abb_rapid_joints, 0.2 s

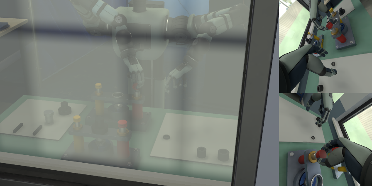R joints 132 5 62 110 38 3 -22, 451 82 180, 2 0 -100, 77 64 1, 26, tips 13 19 104, 20 57 105, 5 58 106, -8 36 47. L joints 146 64 37 117 41 -21 -87, 451 247 172, 0 0 -100, -59 81 0, 56, tips 12 -5 105, 20 -73 105, 5 -73 105, -9 -34 55. Torso joints 736. Base. Camera 1944 450 844, -88 -21 -42, -23 97 -1
T_ROB_R: MoveAbsJ [132.4,5.2,61.6,109.5,38.4,3.0,-22.1], vmax, fine, tool0;
T_ROB_R: g_MoveTo 26.3;
T_ROB_R: Set_thumb [12.8,18.7,104.2];
T_ROB_R: Set_index [20.1,57.0,105.1];
T_ROB_R: Set_middle [5.4,58.2,105.7];
T_ROB_R: Set_ring [-8.3,36.1,46.6];
T_ROB_L: MoveAbsJ [146.1,64.3,36.8,116.8,40.8,-21.0,-86.9], vmax, fine, tool0;
T_ROB_L: g_MoveTo 56.0;
T_ROB_L: Set_thumb [12.3,-4.7,104.7];
T_ROB_L: Set_index [20.0,-73.1,105.3];
T_ROB_L: Set_middle [4.9,-73.5,105.5];
T_ROB_L: Set_ring [-8.5,-33.6,55.0];
Set_torso [736.4];
Set_base [0.0,0.0,0.0];

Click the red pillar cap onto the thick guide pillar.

T_ROB_R: MoveAbsJ [131.8,5.0,61.2,109.7,38.0,4.1,-22.0], vmax, fine, tool0;
T_ROB_R: g_MoveTo 11.5;
T_ROB_R: Set_thumb [13.8,31.6,101.1];
T_ROB_R: Set_index [19.4,51.8,103.8];
T_ROB_R: Set_middle [5.2,50.9,103.3];
T_ROB_R: Set_ring [-8.3,35.9,46.8];
T_ROB_L: g_MoveTo 56.2;
T_ROB_L: Set_thumb [12.4,-3.9,104.6];
T_ROB_L: Set_index [20.0,-73.0,105.3];
T_ROB_L: Set_middle [4.9,-73.7,105.5];
T_ROB_L: Set_ring [-8.5,-33.5,54.9];
Set_base [0.0,-0.1,0.0];
